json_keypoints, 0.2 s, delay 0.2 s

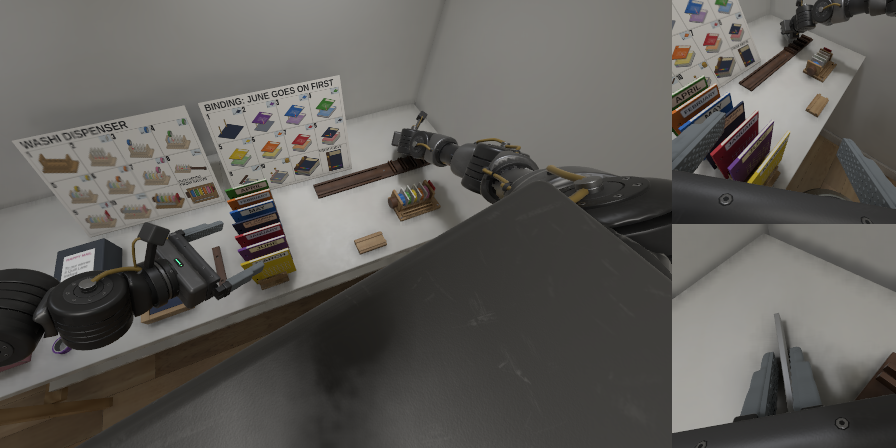R 637 -654 826, 54 -54 -64, -71 -71 0, 14. L 378 26 1089, 29 -80 -53, -95 -30 -6, 110. Base. Camera 107 -33 1536, 43 -25 -87, -50 -87 0
{"right": {"points": [572.4, -588.6, 903.4, 649.1, -642.0, 826.3, 625.3, -665.7, 826.3]}, "left": {"points": [343.4, 122.0, 1152.2, 315.9, 6.6, 1084.7, 439.7, 45.4, 1093.1]}, "base": [0.0, 0.0, 0.000]}

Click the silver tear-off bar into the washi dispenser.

{"right": {"points": [576.0, -591.7, 901.9, 648.0, -649.9, 824.8, 633.8, -664.0, 824.8]}, "left": {"points": [343.7, 122.1, 1152.0, 316.2, 6.7, 1084.6, 440.0, 45.5, 1093.0]}, "base": [0.0, -0.1, 0.000]}
